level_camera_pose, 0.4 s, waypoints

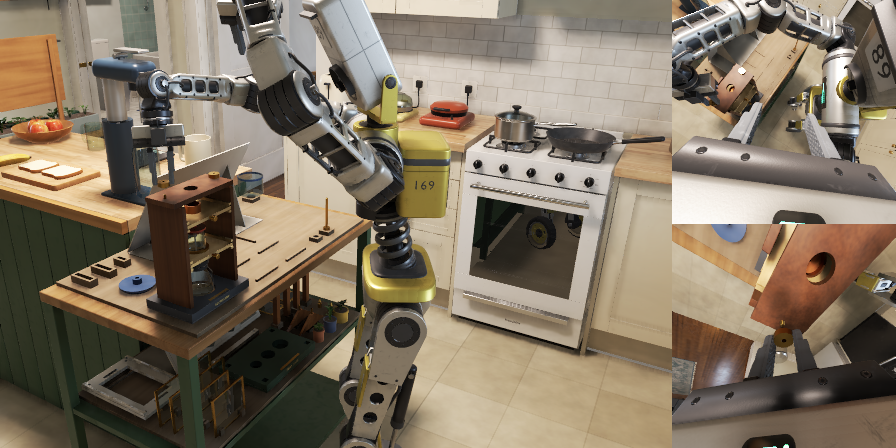R -385 446 1321, 7 97 -25, 97 0 26, 25. L -150 148 1258, 7 82 57, 99 0 -13, 60. Base. Camera 804, 0 38 92, 100 -1 0
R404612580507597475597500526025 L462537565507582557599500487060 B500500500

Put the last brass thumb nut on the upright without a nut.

R404614581507597475597500526015
